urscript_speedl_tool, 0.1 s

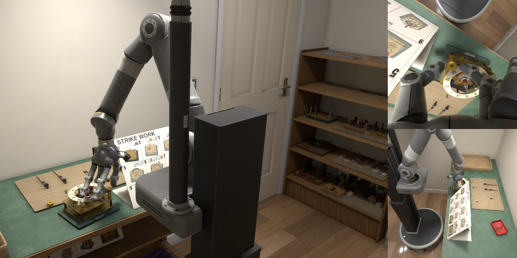R -320 721 1280, 0 100 0, -41 0 -91, 34, tips 0 -30 175, 30 124 157, 0 27 178, -30 122 160. Base. Camera 842, 1 35 94, 100 -3 0

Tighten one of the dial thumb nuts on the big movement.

speedl(in_tool([0.010, 0.005, 0.006, -0.06, 0.03, -1.88]), a=5)
rq_move(198)
set_thumb([0.000, 0.000, 0.000])
set_index([0.000, 0.000, 0.000])
set_middle([0.000, 0.000, 0.000])
set_ring([0.000, -0.012, 0.004])
set_base([0.000, 0.000, 0.00])
